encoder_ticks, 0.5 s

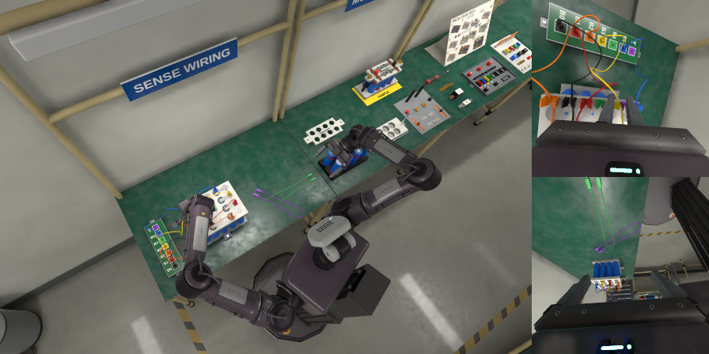R joints 32 147 -62 122 -19 68 46, 268 -418 286, 23 63 -74, -94 34 0, 110. L joints 116 21 -123 86 -65 2 53, 620 142 190, 38 12 -92, 91 -21 35, 20. Torso joints 672. Base. Camera 140 320 1560, 21 -37 -91, -79 -61 7
2414,3716,1343,3440,1834,2818,2570,110,3366,2285,649,3032,1311,2069,2655,20,672,0,0,2048

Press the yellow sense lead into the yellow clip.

2414,3716,1344,3440,1834,2817,2571,110,3411,2295,686,3034,1256,2115,2671,20,672,0,0,2048
